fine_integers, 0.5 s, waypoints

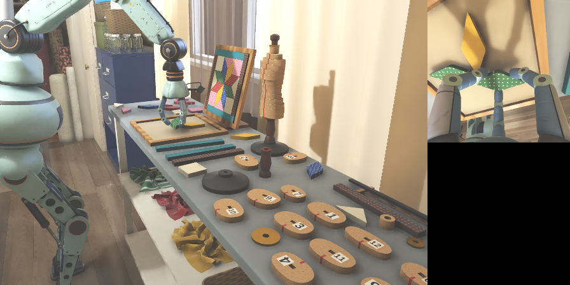R 439 -360 44, 0 1 -100, -79 -61 0, 45, tips 0 -31 147, 26 15 146, -27 15 146. Base. Camera 25 -1521 394, 41 85 -33, 90 -44 -1
43880,-36044,4388,-28167,13780,49,4520,0,-3082,14653,2605,1518,14640,-2687,1511,14613,0,0,0

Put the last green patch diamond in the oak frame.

43704,-36933,4081,-28243,13758,6,4182,0,-2908,14563,2464,1462,14533,-2483,1423,14606,-27,-32,-1
